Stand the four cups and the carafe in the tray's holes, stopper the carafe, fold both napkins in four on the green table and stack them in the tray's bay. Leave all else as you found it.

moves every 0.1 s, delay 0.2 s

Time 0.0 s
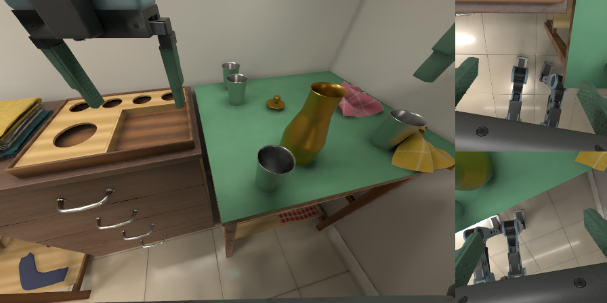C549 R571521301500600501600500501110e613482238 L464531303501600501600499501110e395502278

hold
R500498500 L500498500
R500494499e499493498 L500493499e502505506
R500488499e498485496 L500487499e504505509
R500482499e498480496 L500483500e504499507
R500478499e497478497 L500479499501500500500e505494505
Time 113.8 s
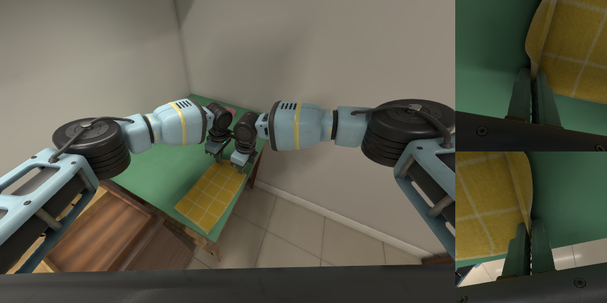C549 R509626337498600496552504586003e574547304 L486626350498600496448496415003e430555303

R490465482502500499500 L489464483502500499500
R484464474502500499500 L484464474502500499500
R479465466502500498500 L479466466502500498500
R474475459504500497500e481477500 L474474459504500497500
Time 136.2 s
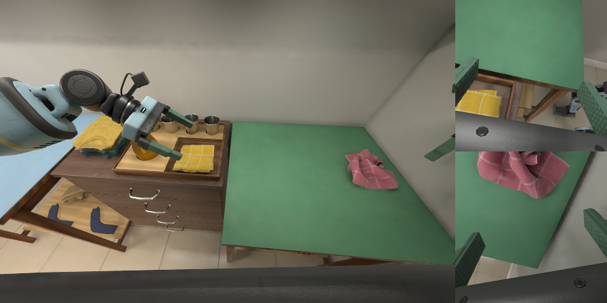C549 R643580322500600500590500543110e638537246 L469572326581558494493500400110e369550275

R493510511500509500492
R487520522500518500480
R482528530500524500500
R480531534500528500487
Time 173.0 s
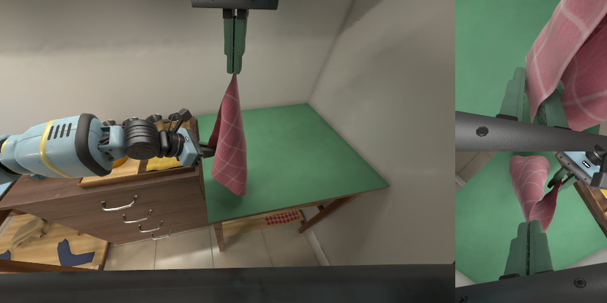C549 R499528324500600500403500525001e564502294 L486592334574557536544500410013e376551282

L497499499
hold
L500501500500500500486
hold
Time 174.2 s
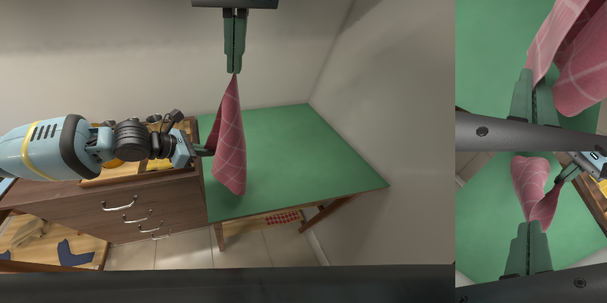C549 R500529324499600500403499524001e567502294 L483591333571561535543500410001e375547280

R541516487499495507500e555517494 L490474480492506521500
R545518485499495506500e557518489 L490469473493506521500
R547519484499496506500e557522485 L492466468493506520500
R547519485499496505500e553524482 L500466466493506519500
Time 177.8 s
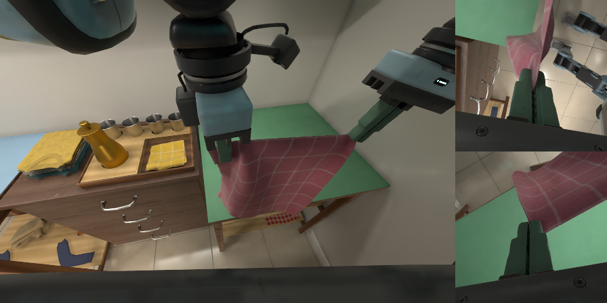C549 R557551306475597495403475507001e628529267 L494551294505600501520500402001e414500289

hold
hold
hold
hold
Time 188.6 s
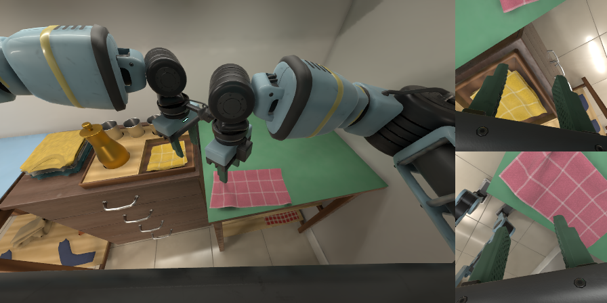C549 R497586309500600500555500584049e573542305 L466586330500600500446500416050e399519293

hold
B500501498
B501504494
B501508487
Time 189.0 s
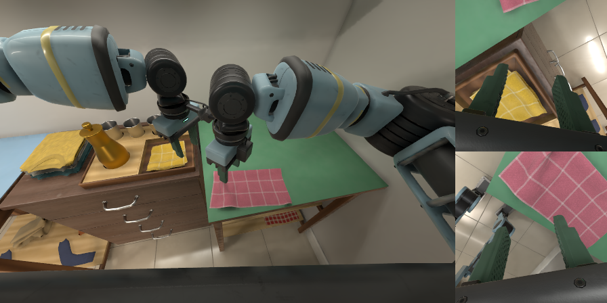C549 R497586309500600500555500584049e573542305 L466586330500600500446500416050e399519293

B501512480
B501516474
B501520468
B502523462
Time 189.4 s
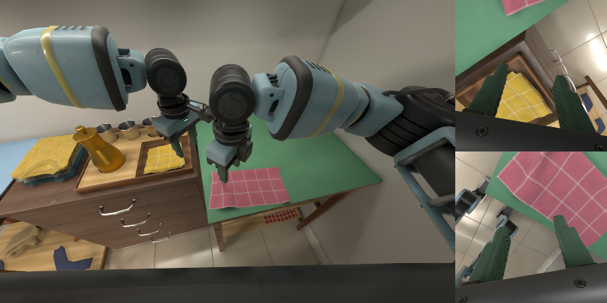C549 R497586309500600500555500584049e573542305 L466586330500600500446500416050e399519293

B502526457
B503529453
B503531449
B503533445
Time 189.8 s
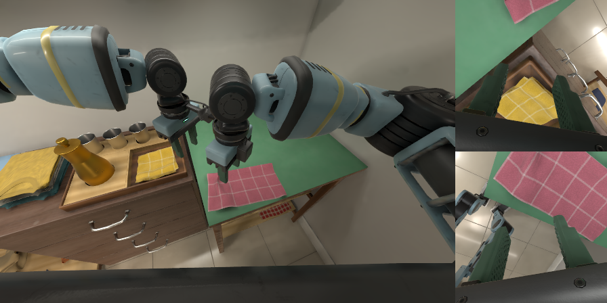C549 R497586309500600500554500584049e573542305 L466585330500600500446500416050e399519293

B503535442
B504537440
B504537439
B504537438
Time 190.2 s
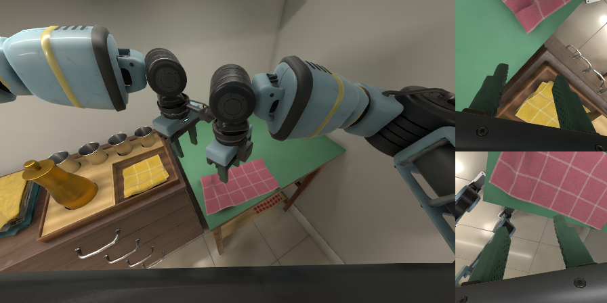C549 R497586309500600500554500584049e573542305 L466585330500600500446500416050e399519293

B504537438
B504537439
B504536441
B504535443
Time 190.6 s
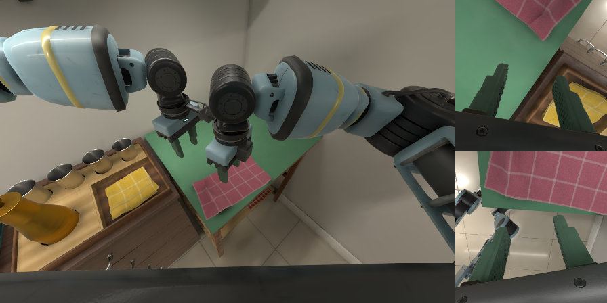C549 R497586309500600500554500584049e573542305 L466585330500600500446500416050e399519293

B503534445
B503531448
B503528453
B502526458
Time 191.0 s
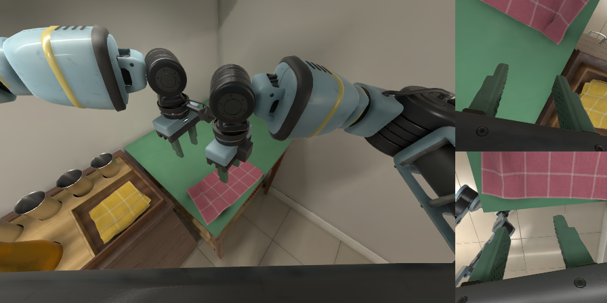C549 R497586309500600500554500584049e574542305 L466586330500600500446500416050e399519293

B502523463
B502519468
B501516474
B500512480
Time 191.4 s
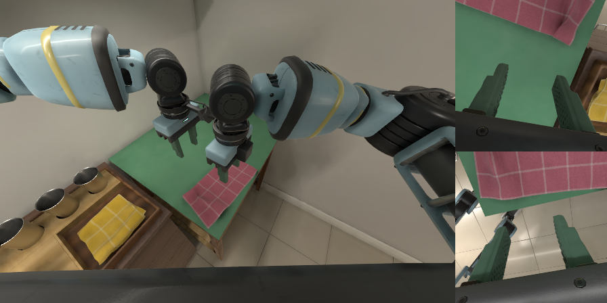C549 R497586309500600500554500584049e574542305 L466586330500600500446500416050e399519293

B500508487
B500504494
hold
hold
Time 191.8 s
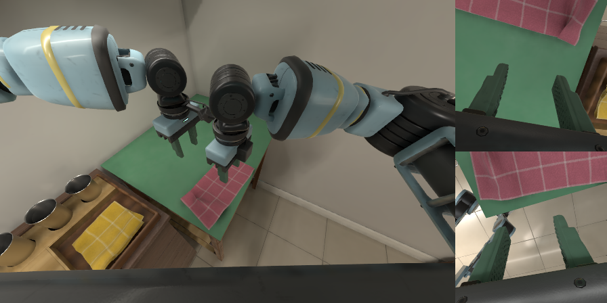C549 R497586309500600500555500584049e574542305 L466586330500600500446500416050e399519293

hold
hold
R501502502500500500503 L501502501
R506511510 L509511508
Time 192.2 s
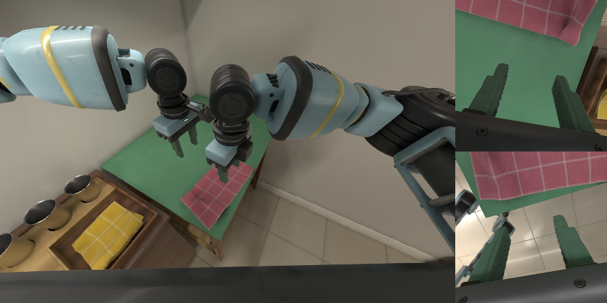C549 R497586309500600500554500584049e573542305 L466586330500600500446500416050e399519293

R512522520500500500503 L518522516500500500503
R517531529 L525531524
R520536534 L529536528
R521538535 L530538528e542524516
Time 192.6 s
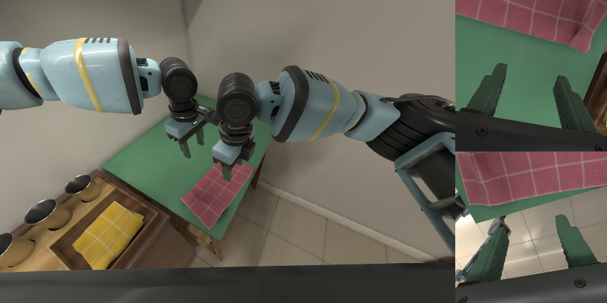C549 R502594317500600500554500584053e577547304 L473594336500600500446500416053e407525298

R521538534500500500504 L530538528500500500504
R520537534 L530537529
R519538534 L530538527
R516533528 L525534523
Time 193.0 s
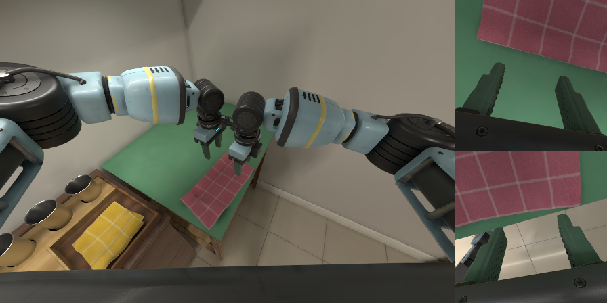C549 R511611333500600499554501584057e581556302 L486611349500600499446499416057e426537304

R512529520e499510499 L519529518
R507523512e499507499 L511524511
R503519506500500501500 L505521505500500501500
R501518502 L502518503
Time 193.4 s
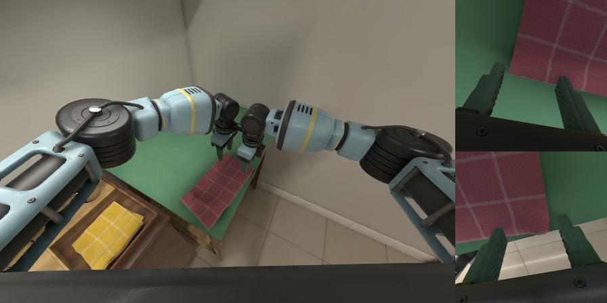C549 R517624342500600499555501584057e581561301 L495624356500600499446499416057e442550303

R500517500 L501517501
R500510500 L500510500500500500500
L500504500
R500505500
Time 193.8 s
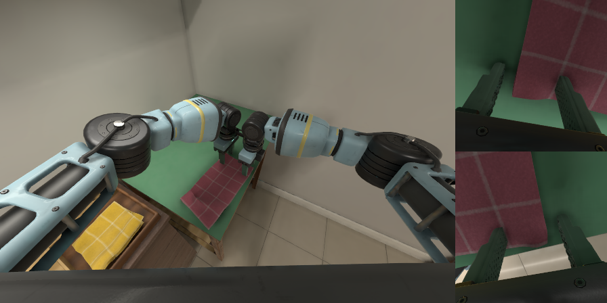C549 R517630343499600499554501584057e580564301 L495630357499600499446498416056e446554303

R500505500500500500500
R499504499500500500487 L500504500500500500487
R498504497 L498503497
R497503495499500500479 L496503494499500500479
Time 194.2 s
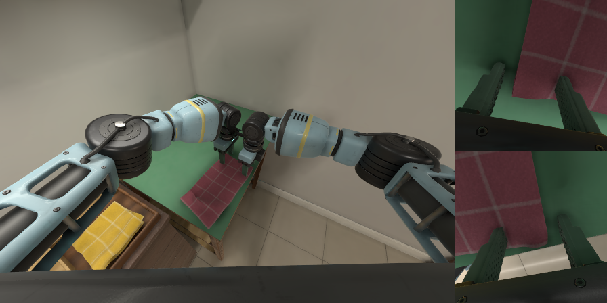C549 R517630343499600499554502584050e580564301 L495630357499600499446498416050e446554303

R496503494 L496503494e491494502
R497503494500500500490 L496503495500500500490
R496503492499500501490 L495503493499500501490
R496503493498501501490 L495503493498500501490
